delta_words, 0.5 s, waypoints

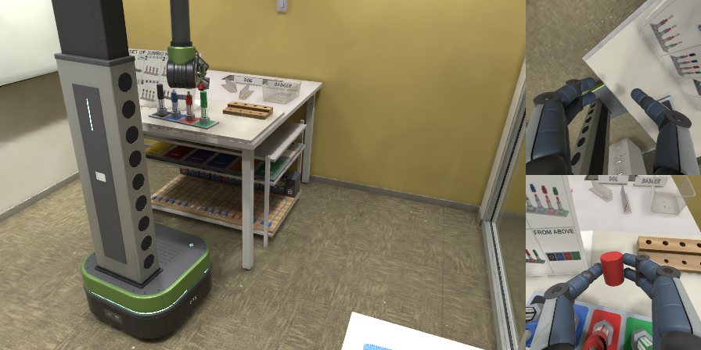R -287 515 1972, 23 57 79, 97 -7 -23, 24, tips 0 -22 145, 12 20 147, -12 20 146. L -757 475 2027, 0 100 0, 90 0 44, 50, tips 0 34 146, 12 -33 147, -12 -33 147. Base. Camera 1437, 1 45 89, 100 -2 0

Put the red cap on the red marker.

R left 40 up 40 near 40 tipaway 24 cw 8 tipright 5 close 15t500511497i500489497m500491497 L up 1 cw 1 close 1t500500500i500500500m500500500 B500499500
